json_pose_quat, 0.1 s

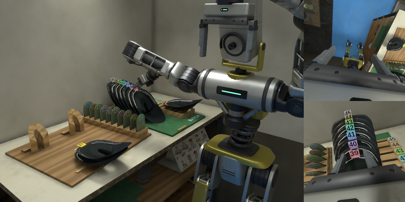R -142 -698 204, 0 -81 -59, -100 0 0, 52. L 395 84 531, 0 0 -100, 0 -100 0, 110. Base. Camera 1032 366 628, -74 -60 -31, -63 78 1
{"right": {"position": [-0.142, -0.698, 0.204], "rotation": [0.319, 0.632, -0.629, 0.320], "gripper": 0.052}, "left": {"position": [0.395, 0.084, 0.531], "rotation": [0.001, 1.000, 0.001, 0.000], "gripper": 0.110}, "base": [0.000, 0.000, 0.000]}

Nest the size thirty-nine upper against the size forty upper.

{"right": {"position": [-0.142, -0.686, 0.223], "rotation": [0.319, 0.633, -0.629, 0.320]}}
